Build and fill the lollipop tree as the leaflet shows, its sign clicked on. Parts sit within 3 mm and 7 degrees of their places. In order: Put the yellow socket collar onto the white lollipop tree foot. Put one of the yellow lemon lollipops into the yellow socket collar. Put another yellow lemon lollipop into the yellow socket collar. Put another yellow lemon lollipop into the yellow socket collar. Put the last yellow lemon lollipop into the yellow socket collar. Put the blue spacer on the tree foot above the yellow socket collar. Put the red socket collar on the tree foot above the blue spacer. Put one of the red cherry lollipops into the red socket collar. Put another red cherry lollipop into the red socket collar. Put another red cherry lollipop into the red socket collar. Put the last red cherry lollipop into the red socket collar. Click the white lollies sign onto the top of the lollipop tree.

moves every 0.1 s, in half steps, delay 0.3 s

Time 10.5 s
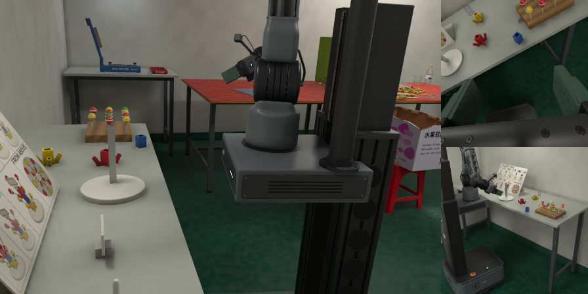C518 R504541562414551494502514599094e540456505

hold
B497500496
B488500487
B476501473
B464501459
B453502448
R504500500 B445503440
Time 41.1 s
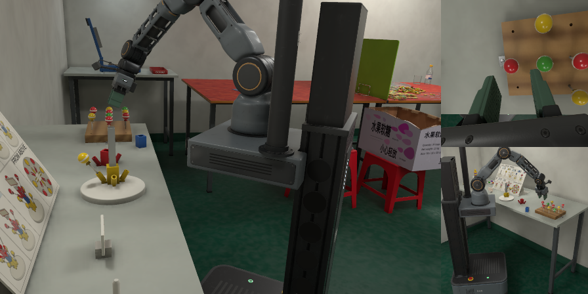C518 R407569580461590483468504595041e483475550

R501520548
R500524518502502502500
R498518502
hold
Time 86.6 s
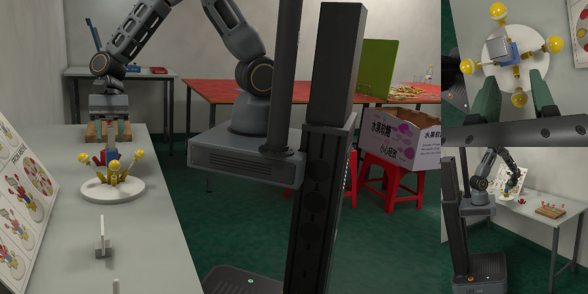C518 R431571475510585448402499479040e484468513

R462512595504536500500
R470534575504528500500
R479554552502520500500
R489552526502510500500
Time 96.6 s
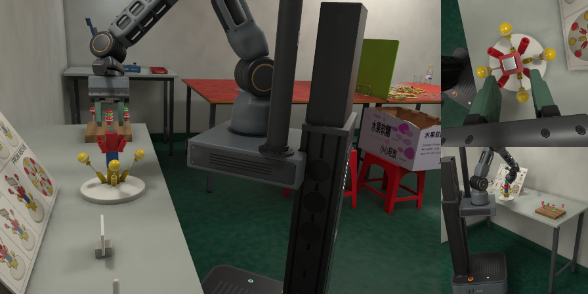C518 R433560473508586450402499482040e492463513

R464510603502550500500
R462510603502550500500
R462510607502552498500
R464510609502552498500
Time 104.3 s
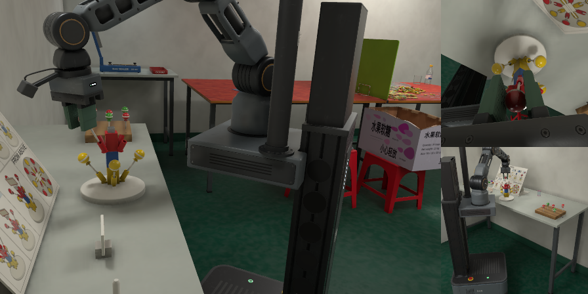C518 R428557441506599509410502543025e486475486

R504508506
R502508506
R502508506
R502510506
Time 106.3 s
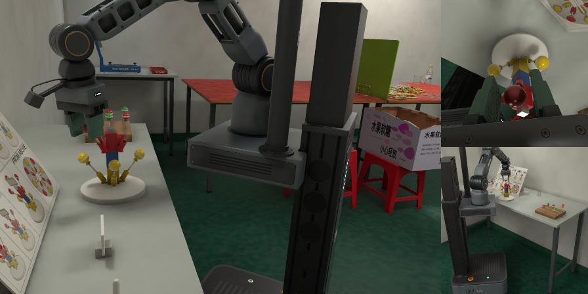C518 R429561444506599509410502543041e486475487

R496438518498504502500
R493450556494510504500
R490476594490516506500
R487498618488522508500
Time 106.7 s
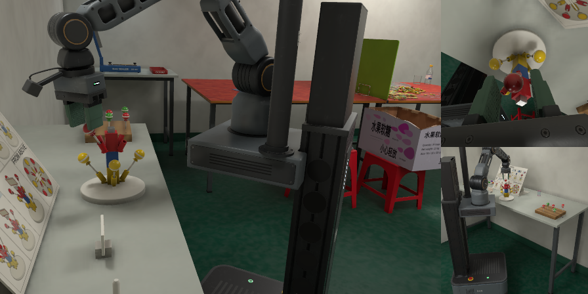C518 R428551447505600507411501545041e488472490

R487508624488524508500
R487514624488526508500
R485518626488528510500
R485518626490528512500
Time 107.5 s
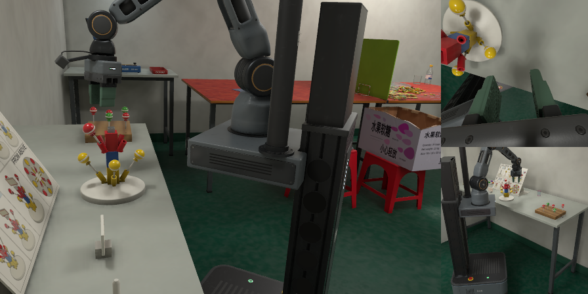C518 R422554495492599491431501573041e497460514

R483522626492530512500
R483522626494530514500
R483522628496530514500
R483522628496528514500
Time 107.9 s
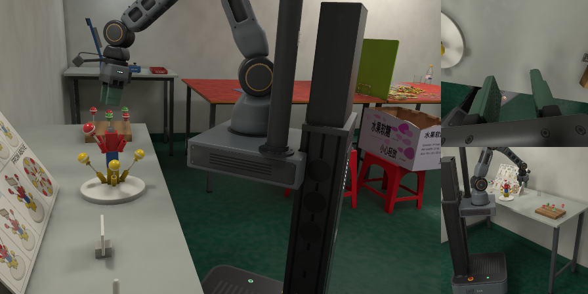C518 R419558522481597487449502586041e497460523

R481520628496528516500
R481522628496526516500
R481522630498524516500
R481520626498522514500
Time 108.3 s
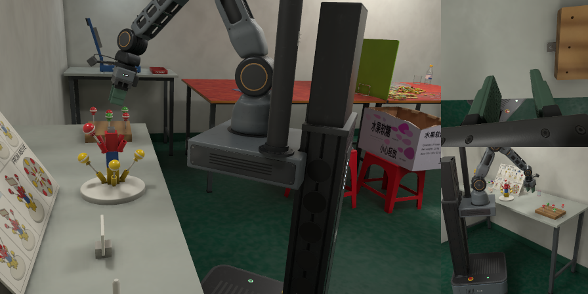C518 R416563549469594488468501595041e494463533

R483520618500520514500
R486524598500516512500
R488530574500512510500
R491530540
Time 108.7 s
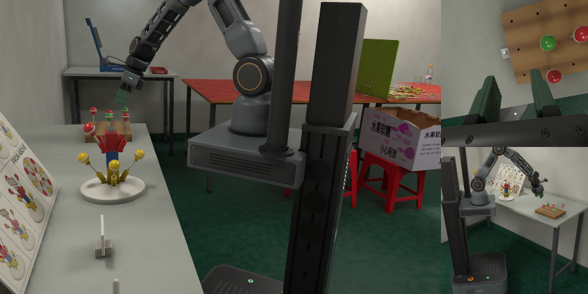C518 R413567576457590493484500599041e489468545

R496526514
R498514500
hold
hold
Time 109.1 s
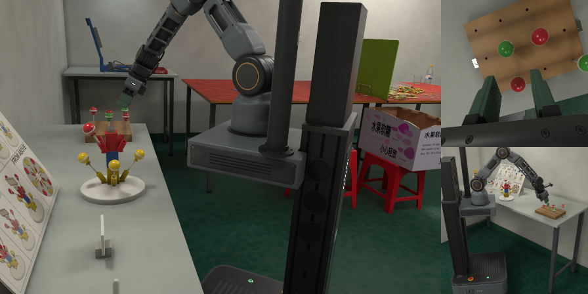C518 R411573586453588495489500599041e486473551

hold
R500512500
R498524500
R496540500
R494548498
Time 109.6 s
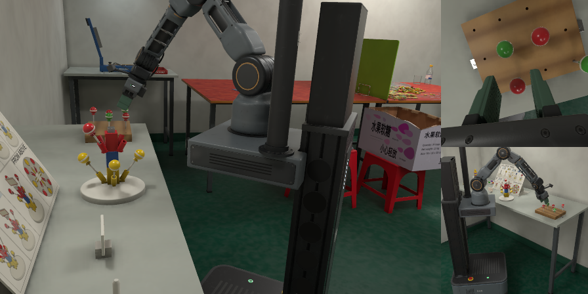C518 R411575586453588495489500599041e486474551

R496542498
R498528500
R500514500
hold
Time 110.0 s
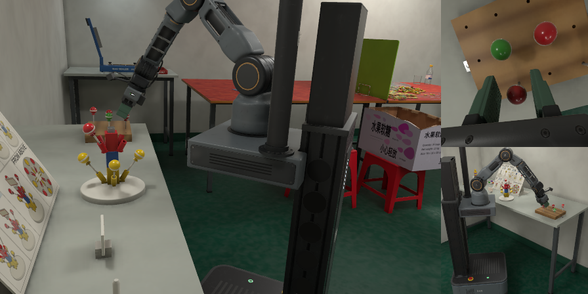C518 R410584586453588495489500599041e482479554

hold
hold
R500500500500502500482
hold
R500500500500500500500
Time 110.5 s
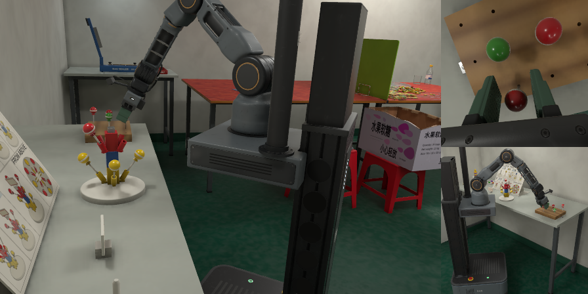C518 R410585586453588495489500599041e481480554

hold
hold
hold
hold
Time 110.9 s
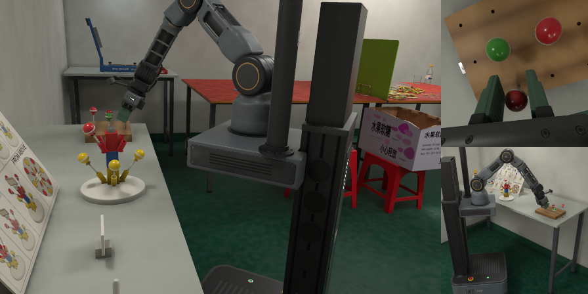C518 R410585586453588495490500599026e481480554

hold
R500488500
R500474500
R500454498
R500444488498498500500
R499444456496496496500
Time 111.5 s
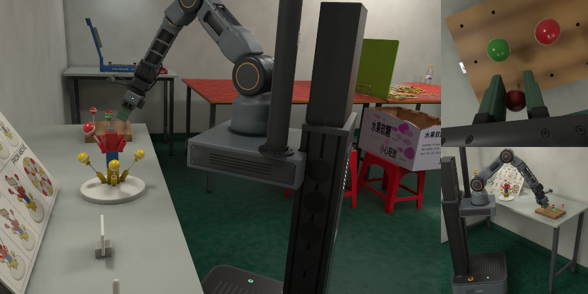C518 R410583586453588495490500599025e482478554

R502456420492492492500
R500464390488490490500
R503470376486488488500
R503472368486484488500
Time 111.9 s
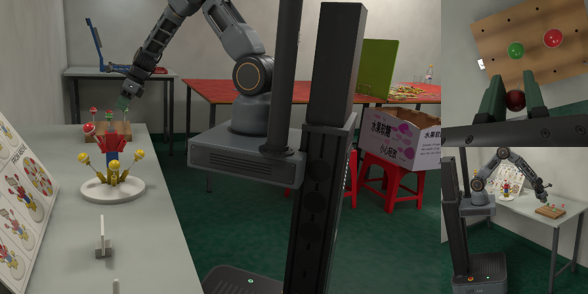C518 R410572577456589491487503599025e486471547

R503472366486484488500
R503470366486484486500
R503470366486482486500
R501470366486480486500
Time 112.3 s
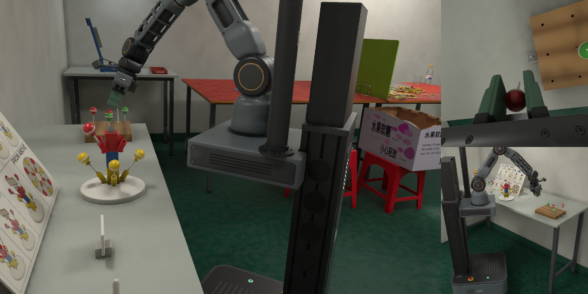C518 R411565550465591479478514597025e489466536

R501470366486480486500
R501470366486482486500
R503470366488482486500
R503470368488480486500
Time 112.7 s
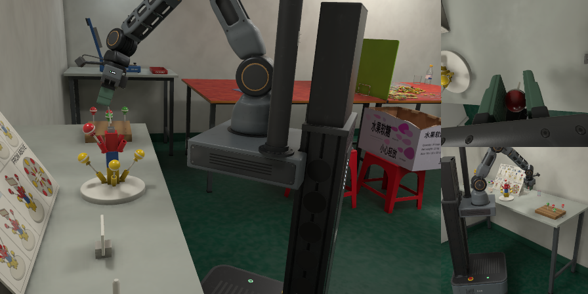C518 R411559521478592467467525591025e490464527

R503470368488482486500
R501470368488482484500
R503472374488484486500
R508488394490488488500
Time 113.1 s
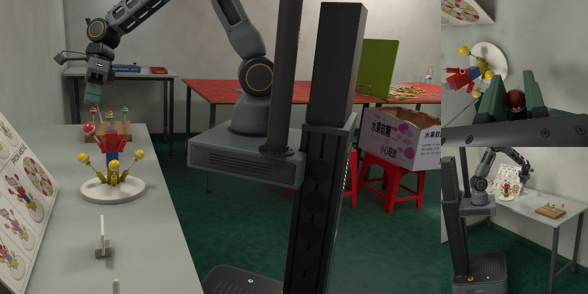C518 R412553493493590458459536584025e488464518

R514506416492492490500
R515518448
R513520476498498498500
R508512492
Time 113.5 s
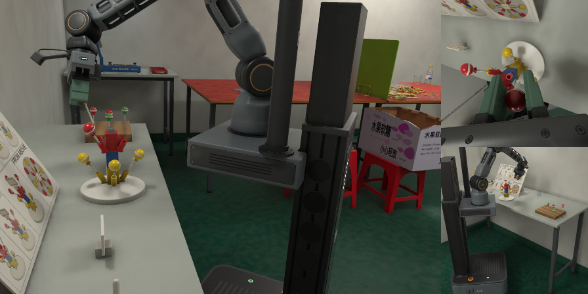C518 R414550470506588453455545578025e485467511

hold
hold
hold
R502502500
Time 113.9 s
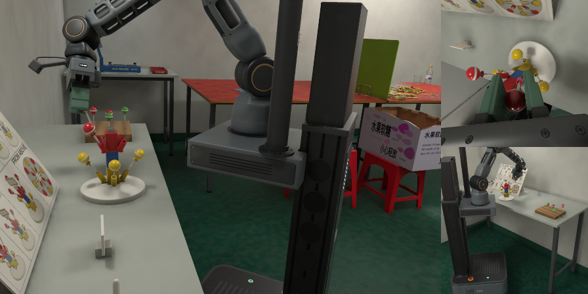C518 R416553467507587452455546577025e484468509

R504506500500498496500
R504508498500498494500
R504510498500498494500
R506510498500500494500
R506510498
R506508498
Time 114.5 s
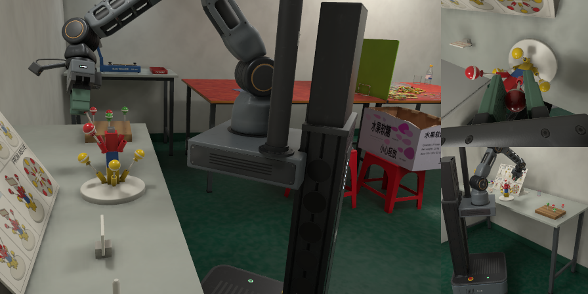C518 R417554467510587452456547576025e483469509

R506508496
R506508496
R506510498
R506510498
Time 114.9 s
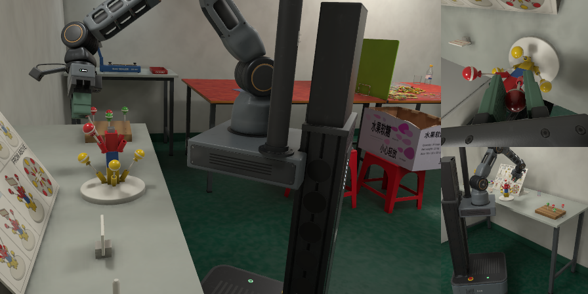C518 R418556466512587452457548577025e482469508

R506510498
R504510496
R504508496
R504506498
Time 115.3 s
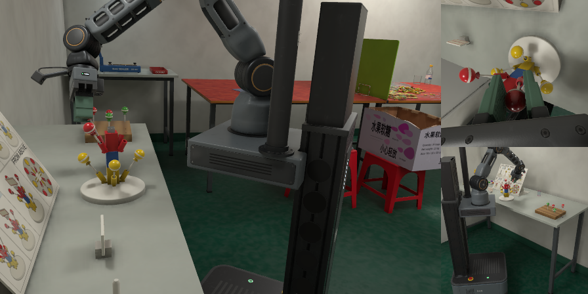C518 R419558465512587452457548576025e482470508

hold
hold
hold
R500500500500500500516
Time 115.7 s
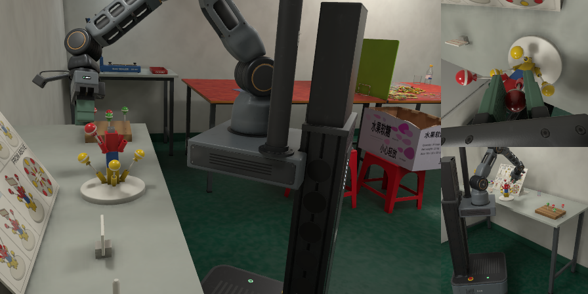C518 R420560465512587452457548577025e482470508

hold
hold
hold
hold
hold
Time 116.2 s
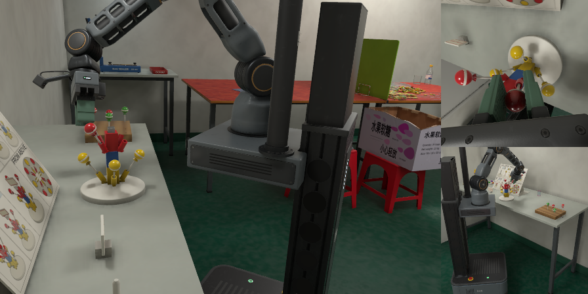C518 R420560465512587452457548576029e482470508

hold
hold
R500490506
R498478516
R491470538500502504500
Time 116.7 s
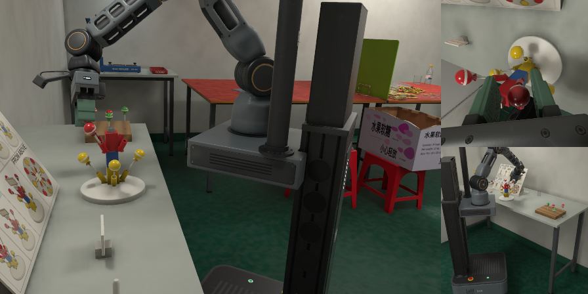C518 R420560465512587452457548576041e482470508

R485472562502506506500
R480488592506510510500
R475506613508516514500
R473516625508520516500
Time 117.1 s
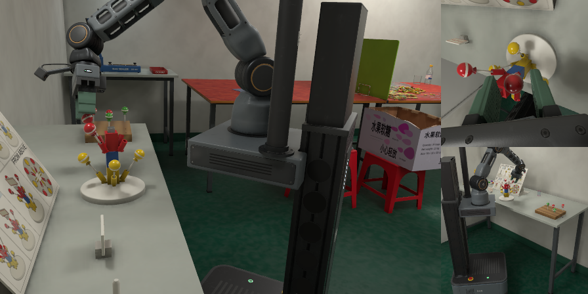C518 R418555472509588452457546578041e485467511

R471518631510520516500
R471516631512520516500
R471518633512520516500
R471518635512520516500
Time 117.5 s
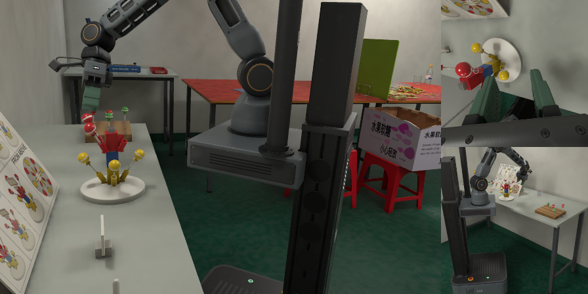C518 R412557502491590458464536586041e487465520

R471518631512518516500
R471516631512518516500
R471516633512516516500
R469518635514516516500
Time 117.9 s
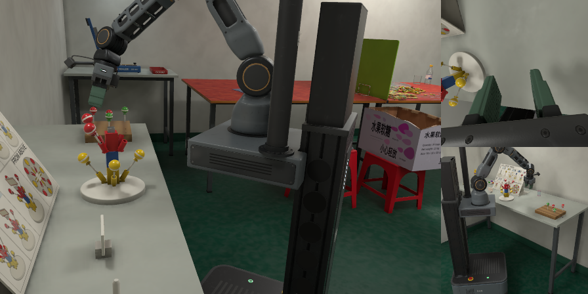C518 R406560527477591467472527592041e486466529

R471518633514514514500
R471516633514514514500
R471516633514512514500
R471516631514512514500
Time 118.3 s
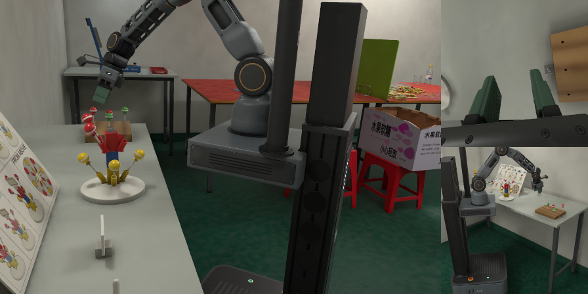C518 R400564559462590479481514597041e483471539

R473518625514510514500
R476522609512508512500
R480528584510504510500
R487530550506502506500
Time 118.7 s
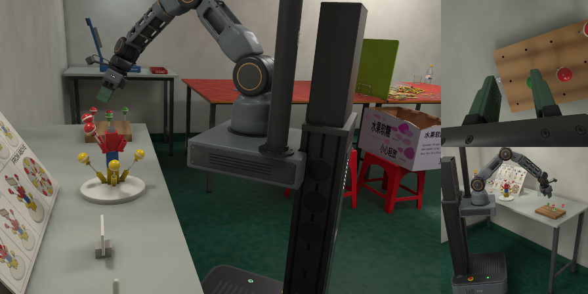C518 R395567583453588490487505599041e479478550

R494526522502502504500
R498514504
hold
hold
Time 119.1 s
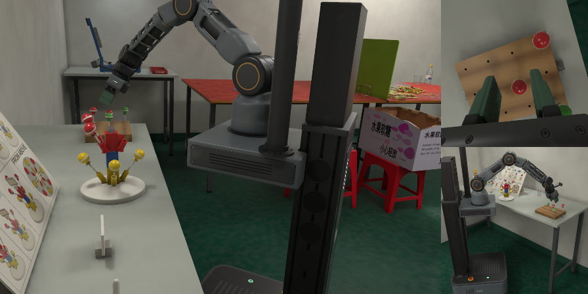C518 R392573595449586494489500599041e477485557

hold
R498512500
R496524500
R496540498
R496548496
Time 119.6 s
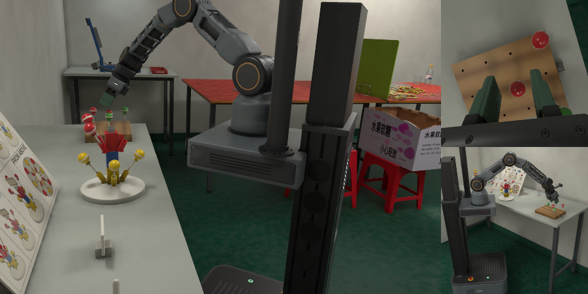C518 R392574595449586494490500599041e476486557

R496544498
R498530500
R500514500
hold
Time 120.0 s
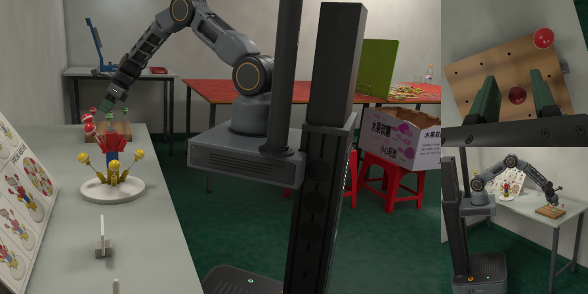C518 R391583595449586494490500599041e473491558

hold
R500500500500500500482
hold
hold
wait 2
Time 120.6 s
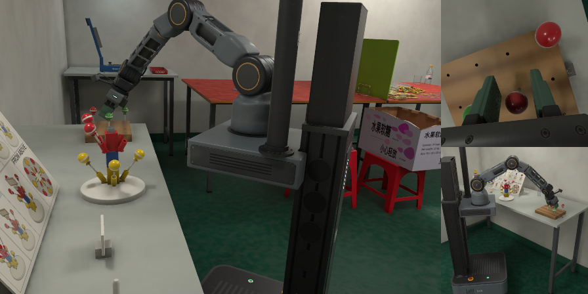C518 R391585595449586494490500599041e473492559

hold
hold
hold
R500488500
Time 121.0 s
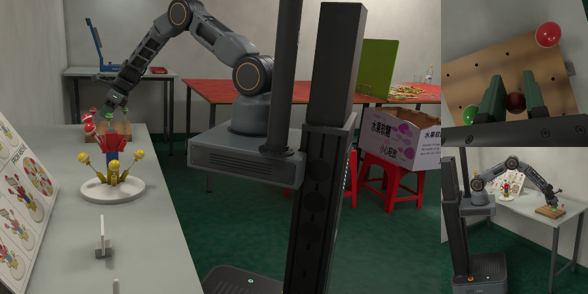C518 R391585595449586494490500599025e473492559

R500474500
R500456500
R502442496
R508426482502494498500
R517416462502488496500
R527412439504484494500
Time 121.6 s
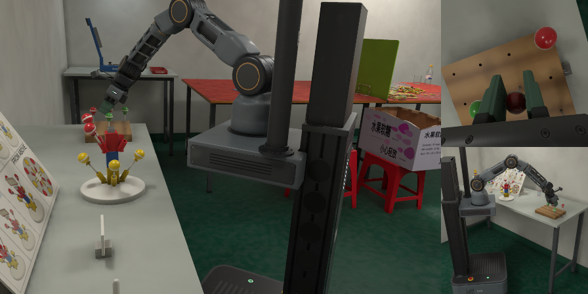C518 R391577594448586495490500599025e475487557

R534418419506478492500
R538436397506470492500
R543456383508464490500
R545472375508460490500
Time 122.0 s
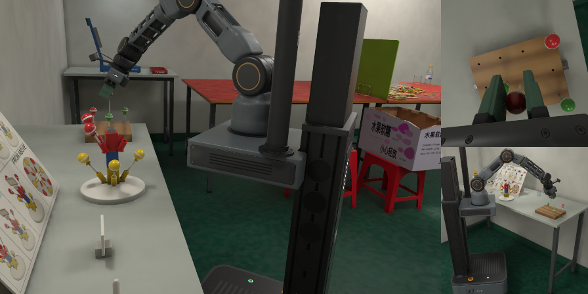C518 R396559582453588492478497598025e483474548

R543480373510458492500
R543488373510456492500
R543492373510454492500
R541494375510454494500
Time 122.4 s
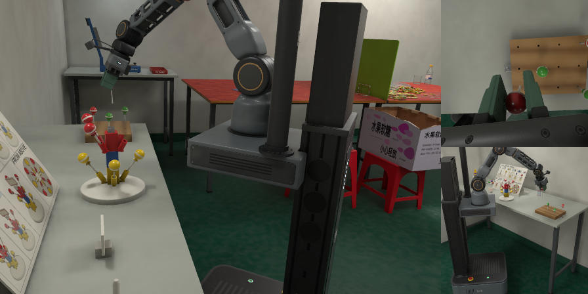C518 R404552560460591487456494590025e493464535

R541496373512452496500
R543498375512452496500
R541500379512452498500
R541500383510450498500
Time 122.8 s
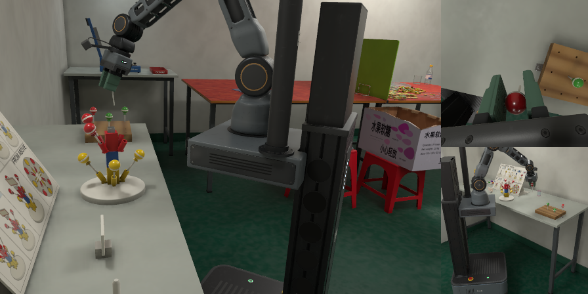C518 R414550530470594483426488566025e500459525

R541498385510450500500
R542498389510450502500
R544498391510452502500
R544498393510452502500
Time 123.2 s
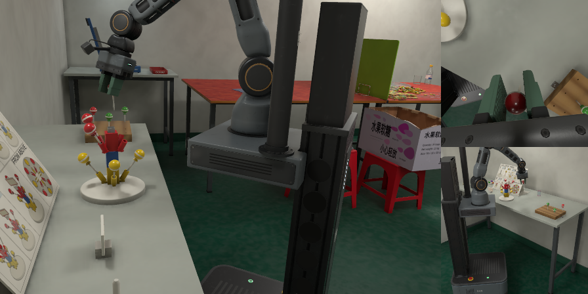C518 R422550508476595482409485540025e506457519

R546500395510452504500
R550500397508450506500
R556498397508450506500
R562498403508452506500
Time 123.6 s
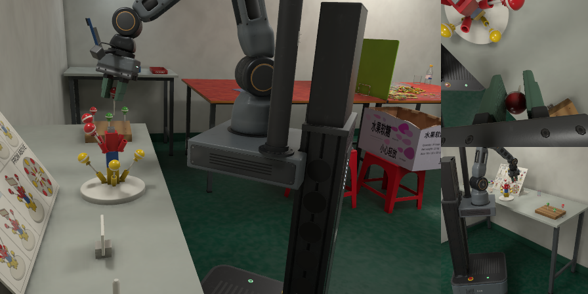C518 R431549485480597483402481505025e511456514

R568498407508452506500
R574498416506452508500
R572500422504454508500
R555510439502462506500
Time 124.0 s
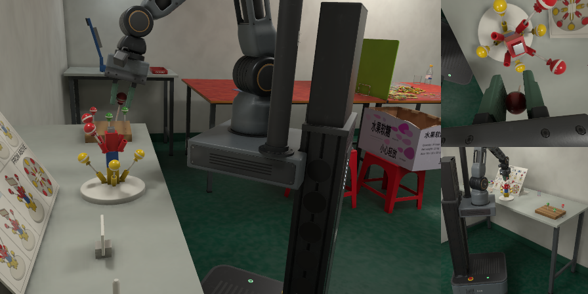C518 R444549465482597483408477470025e515455511

R531524459502472504500
R508528482
R496524498500494500500
R494514504
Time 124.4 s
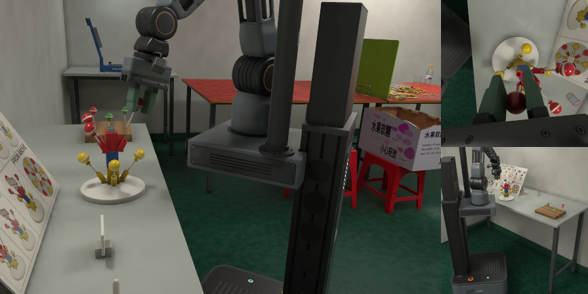C518 R457551449482596480423474441025e516455509

hold
hold
hold
R498502502
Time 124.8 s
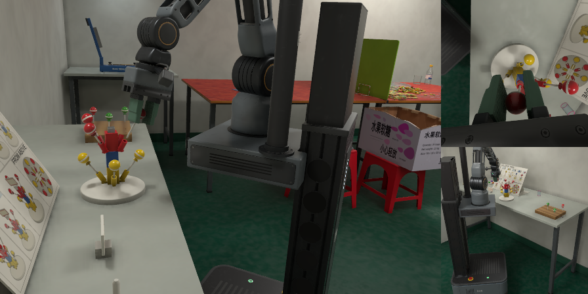C518 R457554449482596480425474439025e515456507

R498504504502502502500
R498508506504502502500
R498510504
R496510504502500500500
R494510504
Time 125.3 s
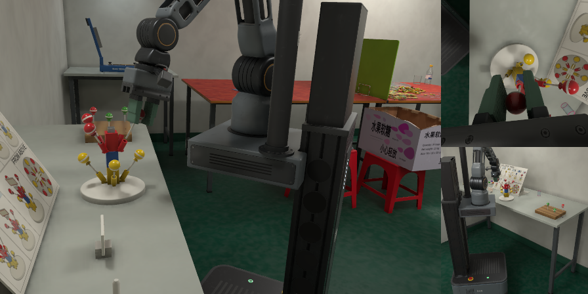C518 R456555450481596481425474440025e514456507

R494510504
R494510504
R494508502
R494508502
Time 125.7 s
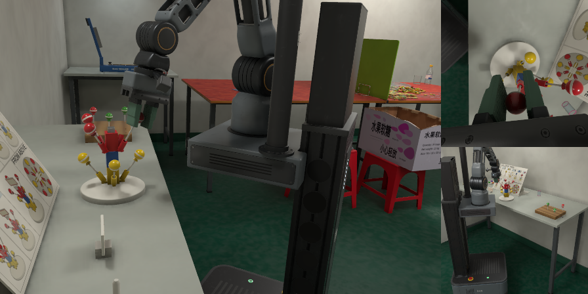C518 R455557450481597482425474439025e513457505

R494510502
R494510502
R494510500
R494508500
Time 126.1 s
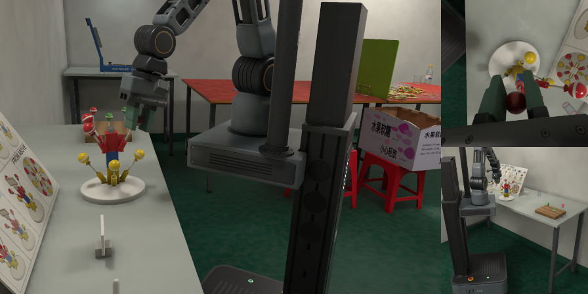C518 R454559451481597482425474439025e511457504

R496506500
hold
hold
hold
